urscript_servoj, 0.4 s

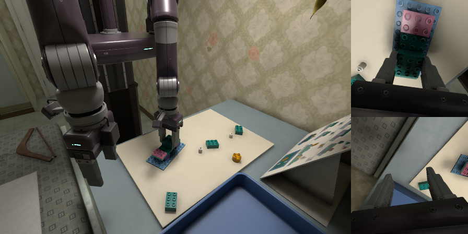R joints 7 55 4 96 0 24 -55, 487 -241 971, 0 0 -100, -74 67 0, 64. L joints -29 42 69 52 -2 17 143, 373 15 843, 1 1 -100, -93 -37 -1, 46. Torso joints 863. Base. Camera 794 -272 1269, -68 51 -53, 59 80 1
servoj([0.1220, 0.9683, 0.0646, 1.6835, 0.0059, 0.4233, -0.9582]) # right
rq_move(81) # right
servoj([-0.5141, 0.7264, 1.2098, 0.9022, -0.0363, 0.3009, 2.4993]) # left
rq_move(129) # left
set_torso([0.863])
set_base([0.000, 0.000, 0.0000])

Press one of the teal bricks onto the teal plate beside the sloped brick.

servoj([0.1224, 0.9653, 0.0658, 1.6876, 0.0061, 0.4203, -0.9588]) # right
servoj([-0.5150, 0.7330, 1.2073, 0.8978, -0.0371, 0.3025, 2.5014]) # left
rq_move(80) # left
set_base([0.000, 0.000, -0.0001])
